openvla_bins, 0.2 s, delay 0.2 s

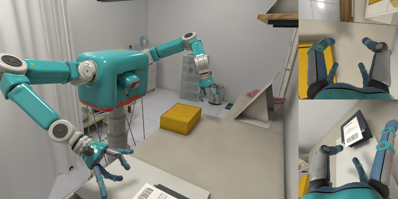R -79 215 564, 84 54 -5, -47 77 44, 36, tips 0 -25 123, 94 0 110, 0 25 123, -94 0 110. L 353 -18 1114, 33 85 41, 91 -40 9, 87, tips 0 51 124, 49 0 124, 0 -49 124, -50 0 124. Base. Camera 1327, 2 -94 -34

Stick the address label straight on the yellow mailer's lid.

139 143 123 122 132 117 22 128 136 125 126 128 130 128 118 123 130 128 130 128 128 128 128 128 127 192 128 128 128 128 128 128 128 128 128 128 128 128 128 128 128
